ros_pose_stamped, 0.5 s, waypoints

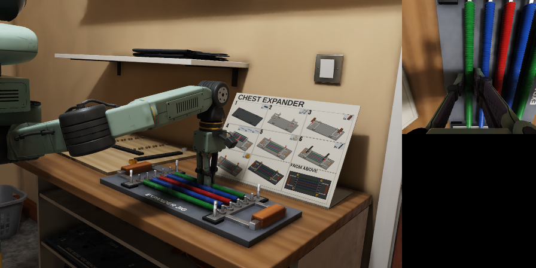R 581 -384 35, 0 0 -100, -100 1 0, 20. Base. Camera -177 -998 354, 75 64 -19, 66 -75 5
pose: {position: {x: 0.5811, y: -0.3839, z: 0.0349}, orientation: {x: -0.703, y: 0.711, z: -0.002, w: 0.000}}
gripper: {position: 0.0200}
base: {forward: 0.0000, left: 0.0000, turn_left: 0.000}

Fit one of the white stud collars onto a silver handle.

pose: {position: {x: 0.5920, y: -0.3699, z: 0.0686}, orientation: {x: -0.703, y: 0.711, z: -0.002, w: 0.000}}
gripper: {position: 0.0321}
